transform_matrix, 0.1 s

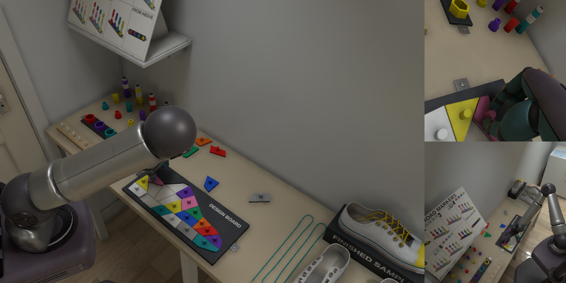R 377 227 32, 0 0 -100, 46 89 0, 6, tips 15 31 124, 15 60 126, 7 44 65, -10 42 58, -22 41 52. Camera 208 -582 955, 31 65 -69, 90 -43 1
matrix: -0.890 0.456 -0.001 0.377 0.456 0.890 0.002 0.227 0.002 0.001 -1.000 0.032; gripper: 0.006; thumb: 0.015 0.031 0.124; index: 0.015 0.060 0.126; middle: 0.007 0.044 0.065; ring: -0.010 0.042 0.058; little: -0.022 0.041 0.052

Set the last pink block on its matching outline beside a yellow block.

matrix: -0.890 0.456 -0.001 0.379 0.456 0.890 0.002 0.228 0.002 0.001 -1.000 0.055; gripper: 0.012; thumb: 0.015 0.028 0.124; index: 0.015 0.067 0.125; middle: 0.007 0.042 0.069; ring: -0.010 0.039 0.062; little: -0.021 0.038 0.055
